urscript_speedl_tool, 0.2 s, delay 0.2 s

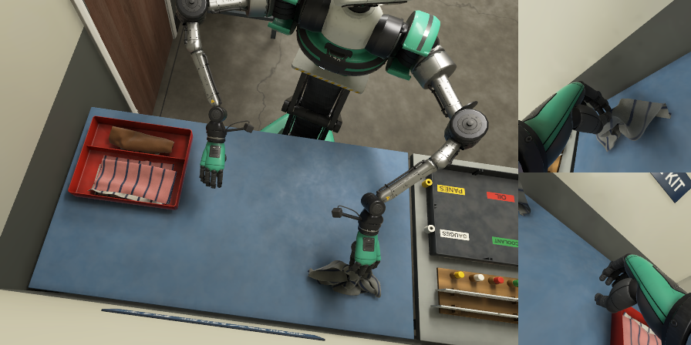R -62 1121 400, -3 94 -35, -7 -35 -93, 25, tips 15 27 124, 21 67 126, 4 67 125, -13 67 122, -28 69 109. L 373 1112 124, -2 97 -25, 3 25 97, 0, tips 17 -45 122, 22 -57 125, 4 -58 124, -13 -53 122, -28 -55 109. Base. Camera 2083, 6 93 36, 100 -7 0

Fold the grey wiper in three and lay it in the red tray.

speedl(in_tool([-0.085, -0.070, -0.028, 0.00, -0.06, 0.17]), a=5) # right
rq_move(188) # right
set_thumb([0.000, 0.000, 0.000]) # right
set_index([0.000, 0.000, 0.000]) # right
set_middle([0.000, 0.000, 0.000]) # right
set_ring([0.000, 0.000, 0.000]) # right
set_little([0.000, 0.000, 0.000]) # right
speedl(in_tool([0.133, -0.002, -0.003, -0.01, 0.04, 0.18]), a=5) # left
rq_move(255) # left
set_thumb([0.000, 0.000, 0.000]) # left
set_index([0.000, 0.000, 0.000]) # left
set_middle([0.000, 0.000, 0.000]) # left
set_ring([0.000, 0.000, 0.000]) # left
set_little([0.000, 0.000, 0.000]) # left
set_base([0.002, -0.001, 0.19])
